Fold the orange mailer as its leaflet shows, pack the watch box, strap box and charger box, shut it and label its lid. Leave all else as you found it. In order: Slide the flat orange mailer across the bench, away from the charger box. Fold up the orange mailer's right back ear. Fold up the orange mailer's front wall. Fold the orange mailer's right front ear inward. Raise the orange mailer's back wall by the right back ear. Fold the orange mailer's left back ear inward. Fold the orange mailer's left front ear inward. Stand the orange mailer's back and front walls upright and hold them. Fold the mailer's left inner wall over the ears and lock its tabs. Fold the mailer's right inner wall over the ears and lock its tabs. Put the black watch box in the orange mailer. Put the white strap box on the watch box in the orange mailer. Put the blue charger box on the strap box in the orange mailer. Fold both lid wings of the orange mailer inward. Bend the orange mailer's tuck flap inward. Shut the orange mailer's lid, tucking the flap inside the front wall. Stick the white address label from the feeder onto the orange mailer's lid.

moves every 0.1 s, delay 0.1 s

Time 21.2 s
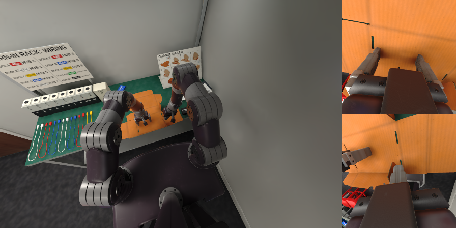C560 R492697357470595498587528541023e515575340 L446714353500600500595500532090e446595320

R493464506507458488524
R491466505507460489500
R494479503504474492500
R498493501
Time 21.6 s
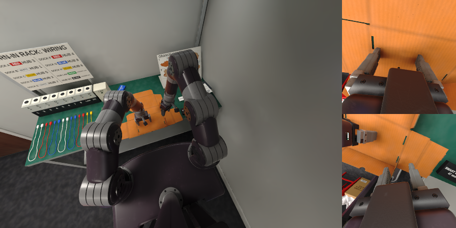C560 R490684360486599496557512581047e511563336 L446714353500600500595500532090e447595320

R499499500
hold
hold
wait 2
R498499499
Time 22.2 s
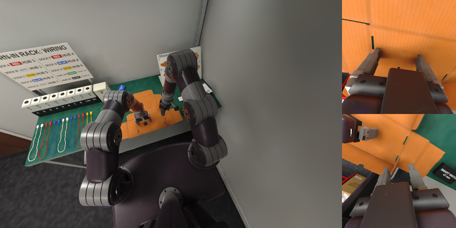C560 R490683360486599495556512582047e510563336 L446714353500600500595500532090e447595320

hold
hold
hold
R493503516502483500515
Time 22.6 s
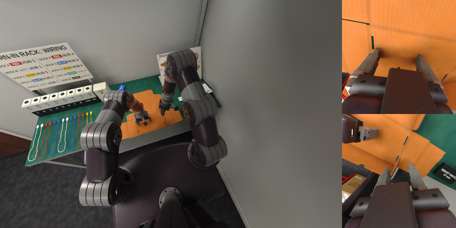C560 R489683360486599495556512582047e510563336 L446714353500600500595500532090e447595320

R486506532505466500530
R483507538506460501500
R483507538506460501517
R484508537506460501500
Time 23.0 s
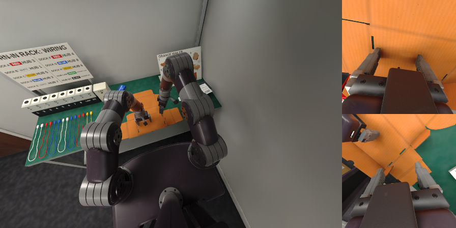C560 R483686372487599495512507599090e507572341 L446714353500600500595500532090e447595320

R486513533506463500500
R490530524505475500500
R494546513502489501500
R497543505501497501500
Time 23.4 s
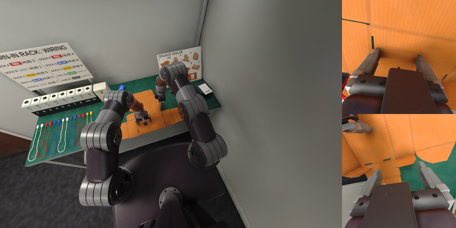C560 R478696384489599495468501595093e504588347 L446714353500600500595500532090e447595320

R499530501
R501513495
R503500489
R504491487499500499500
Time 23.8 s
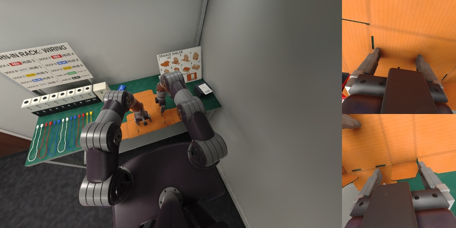C560 R478706384488599496467500594094e504593347 L446714352500600500595500532090e447594320

R505487485495500498500
R506484482493500498500
R507482479492500497500
R508482475491500496500
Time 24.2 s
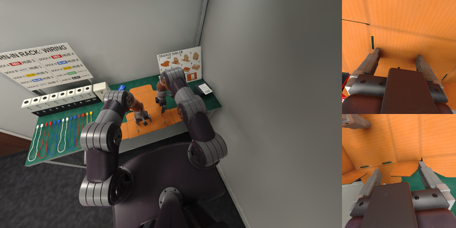C560 R480699379490599492467504594094e504586345 L446714352500600500595500532090e447594319

R509485474490500497500
R509489473490500497500
R509493474491500497500
R509498474493500497500
